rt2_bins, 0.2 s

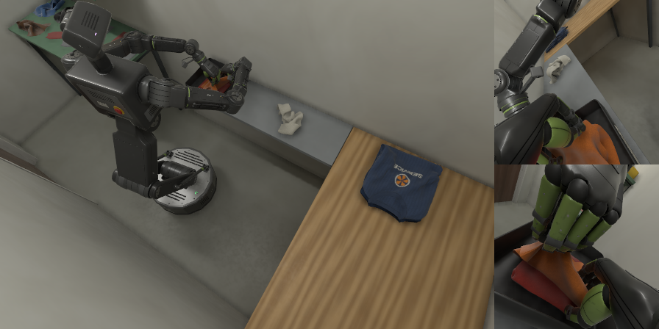R 519 -242 48, 4 16 -99, 24 96 16, 38, tips 15 20 124, 21 73 125, 4 73 125, -13 73 122, -28 75 109. L 415 -207 107, 0 0 -100, 14 99 0, 0, tips 13 -48 122, 22 -48 125, 1 -52 126, -13 -47 122, -28 -49 110. Base. Camera -444 -830 1170, 38 20 -90, 38 -92 -4

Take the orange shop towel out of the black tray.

0 129 128 125 130 127 128 154 128 128 128 128 128 128 128 128 128 128 128 128 128 128 128 128 128 128 128 128 128 255 128 128 128 128 128 128 128 128 128 128 128 128 128 128 128 128 128 128
